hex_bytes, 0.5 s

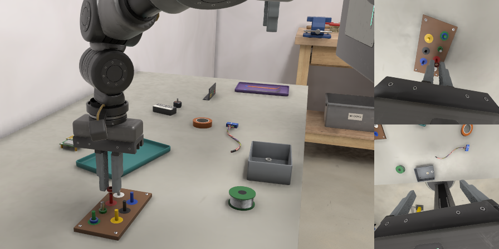R 181 81 910, 0 100 0, 12 0 99, 110. L -129 346 660, 0 100 0, -98 0 22, 13. Camera 393, 1 33 94, 100 -2 0

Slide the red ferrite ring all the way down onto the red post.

800800800800800800000800804873800800800F00
